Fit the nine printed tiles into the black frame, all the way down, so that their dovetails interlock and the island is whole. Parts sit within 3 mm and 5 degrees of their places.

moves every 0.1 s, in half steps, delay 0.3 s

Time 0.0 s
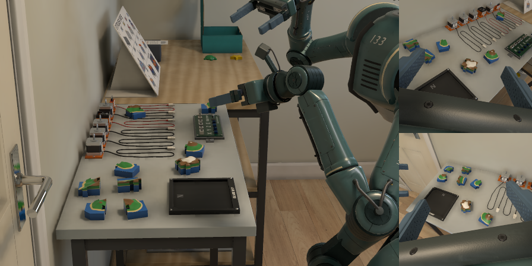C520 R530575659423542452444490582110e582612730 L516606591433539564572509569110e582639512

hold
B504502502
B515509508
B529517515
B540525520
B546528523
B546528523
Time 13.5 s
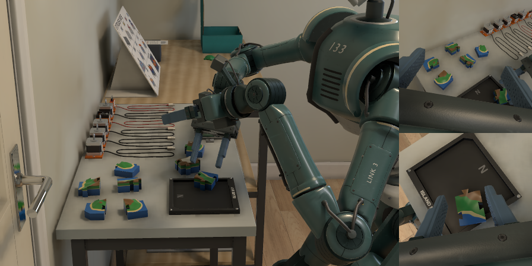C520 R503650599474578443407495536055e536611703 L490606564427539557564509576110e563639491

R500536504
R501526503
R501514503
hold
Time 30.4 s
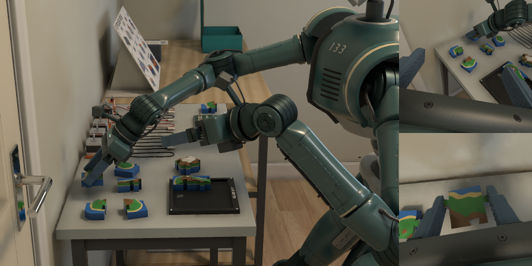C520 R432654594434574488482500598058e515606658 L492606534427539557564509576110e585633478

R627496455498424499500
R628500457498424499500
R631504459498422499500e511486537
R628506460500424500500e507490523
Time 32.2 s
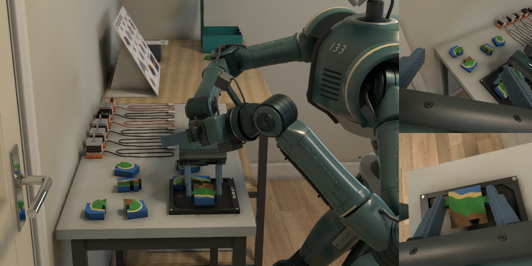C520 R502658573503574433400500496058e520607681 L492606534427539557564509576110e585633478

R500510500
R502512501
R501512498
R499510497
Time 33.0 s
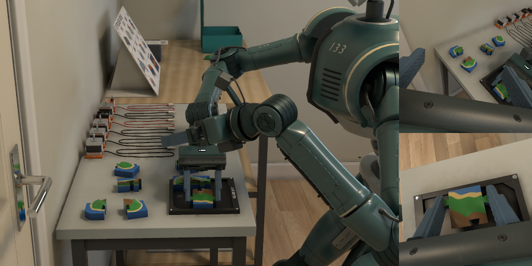C520 R501661572501575433400499498058e520608680 L492606534427539557564509576110e585633478

R500502500500500500508
hold
hold
R500498500
R500490500
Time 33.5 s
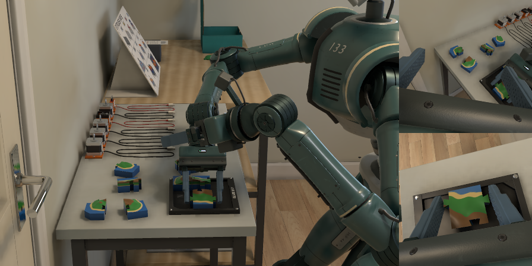C520 R501661572501574433400499498066e520608680 L492606534427539557564509576110e585633478

R498478499
R496458502
R488444512504502500500
R460450539516508500500
R433466565527512497500
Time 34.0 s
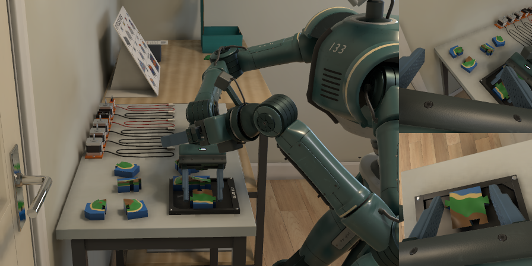C520 R501660572501574433400499498066e520607680 L492606534427539557564509576110e585633478

R419484582534516497500
R412492590536516498500e493450500
R413498592537516496500
R412500594538518495500
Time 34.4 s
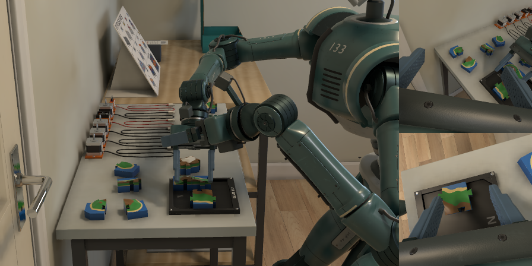C520 R494650579498581441400500503066e519599682 L492606534427539557564509576110e585633478

R413504592538518495500
R414508591538518495500
R418510586535516493500
R424512581532514493500
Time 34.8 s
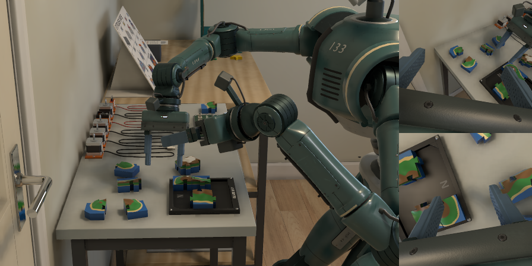C520 R475648598495593465401500515066e517590681 L492606534427539557564509576110e585633478

R440518566527512493500
R453520551522510494500
R473520530513506498500
R486516515
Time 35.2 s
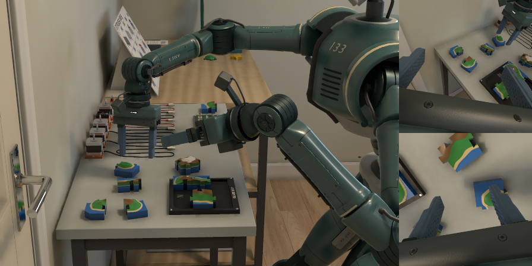C520 R458650616498599489404501527066e514587673 L492606534427539557564509576110e585633478

R495510504502500501500
hold
hold
hold
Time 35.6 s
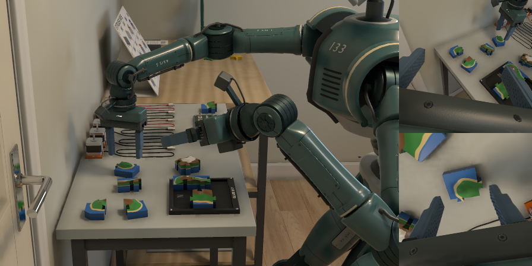C520 R451654624500600499405500531066e513589666 L492606534427539557564509576110e585633478

R504510500500502500500
R506522501
R506536501500502500500
R503540499
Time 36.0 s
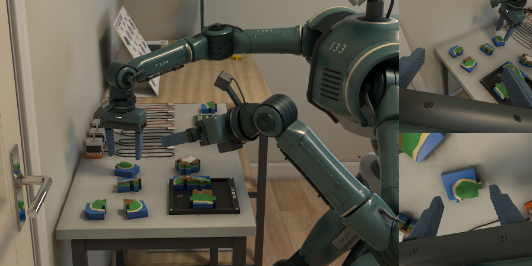C520 R451654624500600500405500531066e513589665 L492606534427539557564509576110e585633478

R501534498
R498520499
R500508500
hold
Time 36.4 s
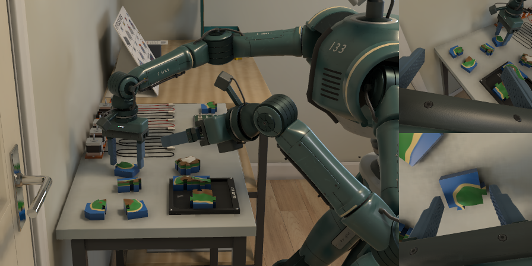C520 R452662624500600500405500533066e513592666 L492606534427539557564509576110e585633478

R500500500
R500500500502500501482
R500500500
R500500500500500500500
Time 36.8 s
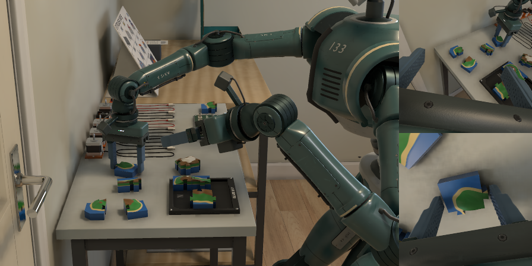C520 R452663624500600500405500533066e513593665 L492606534427539557564509576110e585633478

hold
R500500500
hold
hold
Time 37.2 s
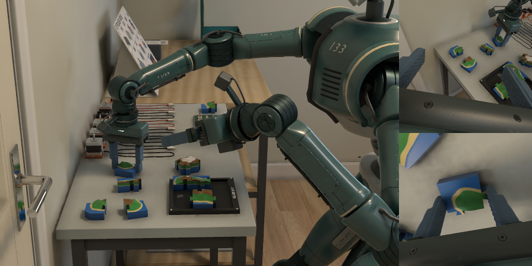C520 R452664624500600500405500533057e513593665 L492606534427539557564509576110e585633478

R500490500
R504480498500496500500
R518466492500482500500
R540458484501462498500
R561458476501440498500
R578468470501426498500
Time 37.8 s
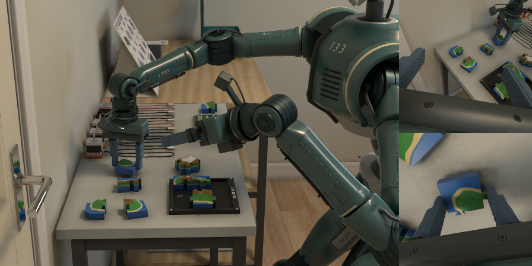C520 R453661624500600500405500530057e513592666 L492606534427539557564509576110e585633478

R585478467499420497500
R588484466499418497500
R586488465499416497500e506486522
R588492466499416497500e504484509
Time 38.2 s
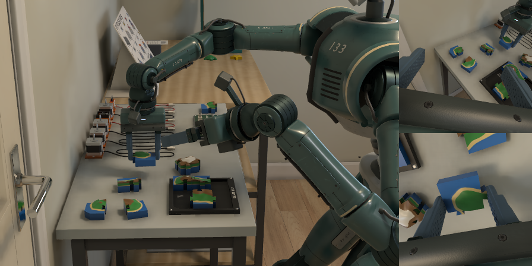C520 R466653619499600501401499486057e514587673 L492606534427539557564509576110e585633478

R586496465501418498500
R586498465500416500500
R584500464498418499500
R583504466499420497500
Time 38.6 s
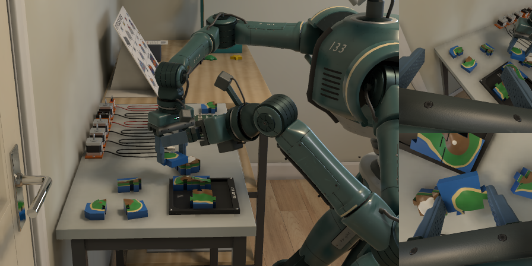C520 R484651612499600501427500432057e516584678 L492606534427539557564509576110e585633478

R579510468501426498500
R566512474500438500500
R545514483498458499500
R522512490498478499500
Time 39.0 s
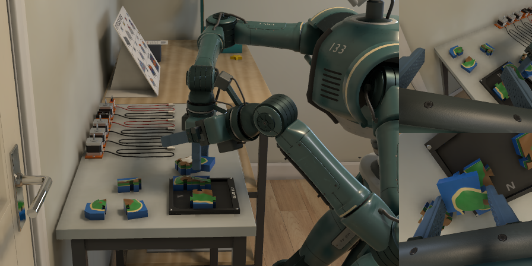C520 R502651604499600500477500403057e515583677 L492606534427539557564509576110e585633478

R508508498500492500500
hold
R500500500500500500500
hold
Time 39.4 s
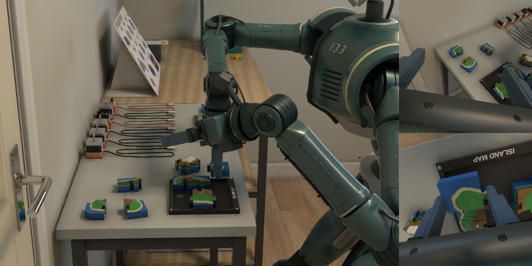C520 R510654601499600500504500400057e515585675 L492606534427539557564509576110e585633478

hold
R498502499500502500500
R498504496500504500500
R498508496
R498510499
R500512500
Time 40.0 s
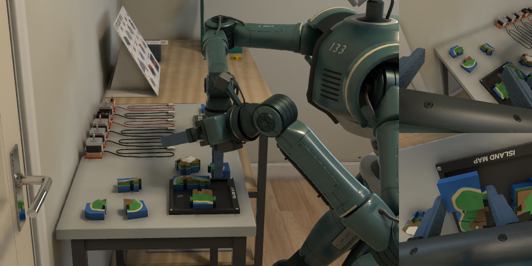C520 R510654601499600500504500400057e515585674 L492606534427539557564509576110e585633478

R502512501
R503512499
R500512500
R500510500
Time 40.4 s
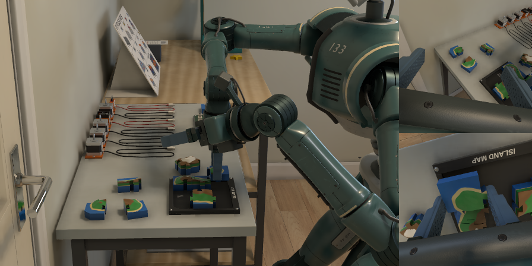C520 R510656601499600500503500400057e514586674 L492606534427539557564509576110e585633478

R500510500
R498510499
R498512499
R500512500
